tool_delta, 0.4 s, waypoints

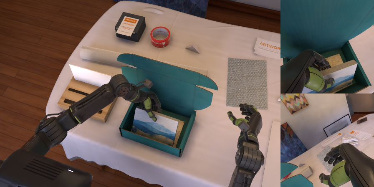R 266 1097 600, -41 47 78, 88 0 47, 34, tips 15 22 124, 21 71 125, 4 72 125, -12 73 122, -28 74 109. L -18 1234 666, 36 73 -57, -39 -44 -81, 20, tips 15 -28 125, 21 -64 126, 4 -63 125, -12 -61 122, -28 -59 109. Base. Camera 1353, -6 85 53, 100 7 0

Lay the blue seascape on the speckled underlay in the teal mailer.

R500500500500500500501t500500500i500500500m500500500r500500500l500501500 L498488499506496497563t500530500i500466499m500467500r500467500l499463498 B500500500
